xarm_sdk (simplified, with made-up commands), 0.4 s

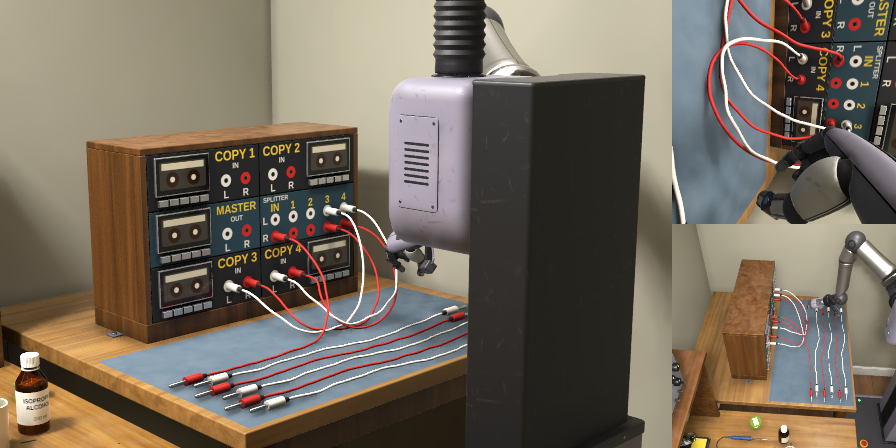R 430 -331 894, 23 -60 -77, 96 28 7, 14, tips 12 21 104, 13 58 105, 6 37 62, -8 34 55. Base. Camera -802 1023 1334, 71 -68 -19, -69 -73 0
arm.set_servo_cartesian([430.4, -331.5, 894.3, 174.8, 39.7, 102.9])
arm.set_gripper_position(150)
arm.move_thumb(12.2, 20.7, 104.3)
arm.move_index(12.7, 58.2, 105.1)
arm.move_middle(5.6, 36.8, 62.1)
arm.move_ring(-8.3, 34.1, 55.1)
base.move(0.0, 0.0, 0.0)

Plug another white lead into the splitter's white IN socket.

arm.set_servo_cartesian([399.5, -370.9, 840.8, 179.7, 42.8, 89.9])
arm.set_gripper_position(153)
arm.move_thumb(12.2, 20.8, 104.3)
arm.move_index(12.9, 58.6, 105.1)
arm.move_middle(5.6, 36.9, 62.3)
arm.move_ring(-8.3, 34.5, 55.2)
base.move(0.3, 0.0, 0.0)
